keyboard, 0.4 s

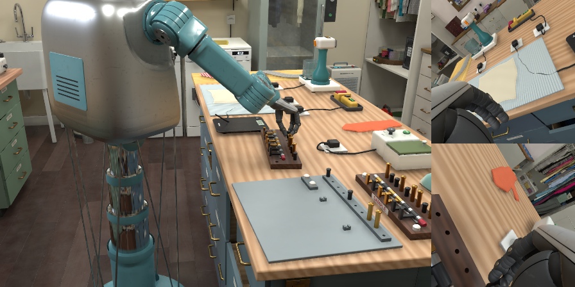R 265 569 1518, 9 98 -19, 96 -3 26, 3, tips 15 37 124, 23 54 125, 6 56 125. L -232 409 1930, 0 100 0, -84 0 -54, 60, tips 15 -9 125, 21 -84 126, 4 -85 125. Base. Camera 632, 0 37 93, 100 0 0

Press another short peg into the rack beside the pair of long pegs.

R> f12 w2 x3
